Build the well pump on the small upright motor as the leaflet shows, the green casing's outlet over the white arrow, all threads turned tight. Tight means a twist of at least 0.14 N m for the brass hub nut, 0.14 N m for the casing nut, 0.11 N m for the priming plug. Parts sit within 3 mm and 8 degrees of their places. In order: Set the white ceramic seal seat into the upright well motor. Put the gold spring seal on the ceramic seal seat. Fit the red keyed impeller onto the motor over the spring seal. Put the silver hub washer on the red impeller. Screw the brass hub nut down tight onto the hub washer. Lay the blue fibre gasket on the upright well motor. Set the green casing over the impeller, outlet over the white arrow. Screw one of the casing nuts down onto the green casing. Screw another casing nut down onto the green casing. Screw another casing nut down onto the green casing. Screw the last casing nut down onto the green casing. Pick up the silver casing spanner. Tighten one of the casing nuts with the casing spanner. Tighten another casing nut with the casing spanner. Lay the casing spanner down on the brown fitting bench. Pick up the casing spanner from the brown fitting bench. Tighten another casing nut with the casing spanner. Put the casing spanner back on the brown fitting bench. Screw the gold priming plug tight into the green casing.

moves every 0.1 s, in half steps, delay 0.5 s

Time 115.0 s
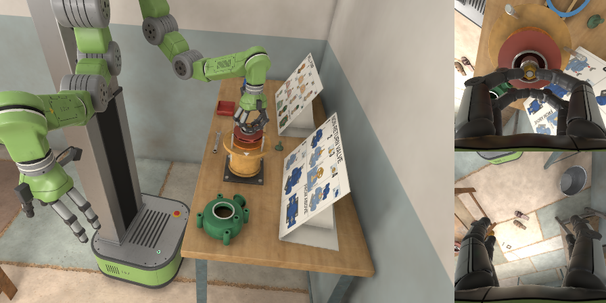C539 R417633356500600500591500459126t518426647i518574647m482574647r482426647e413597428 L531656480504600494586500551013t519513630i518484630m482495630r482505630e470617528

L482502500500596500500
L481502503498596501500
L481502506498590501500
L487502506500558500500
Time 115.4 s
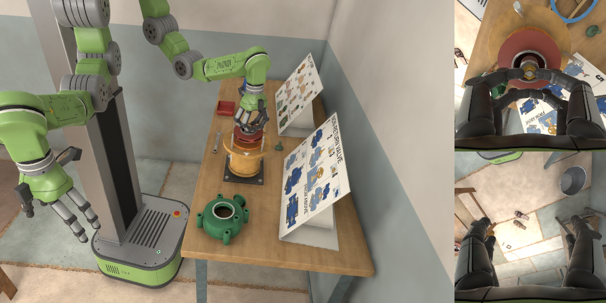C539 R417633356500600500591500459126t518426647i518574647m482574647r482426647e413597428 L530656480503600494594500533013t519513631i518484630m482495630r482505629e470616528

hold
L494502505498504501500
hold
hold
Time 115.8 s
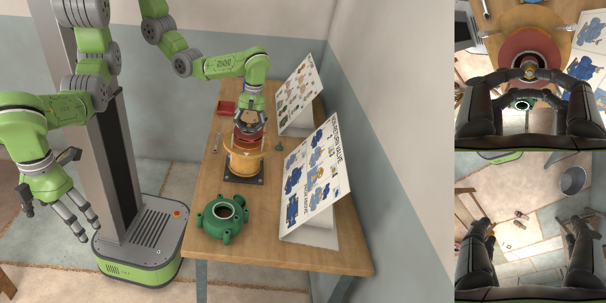C539 R417633356500600500591500459126t518426647i518574647m482574647r482426647e412597428 L527656479498600494594500466013t519513631i518484630m482495630r482505629e469614529

Lt500485490i500521487m500520486r500480486
L495500504500496500500t500495497i500508496m500508496r500492496
L500500503500464500500t500501500i500500501m500501500r500499500
L506500500500428500500t500501500i500499500m500499500r500501500
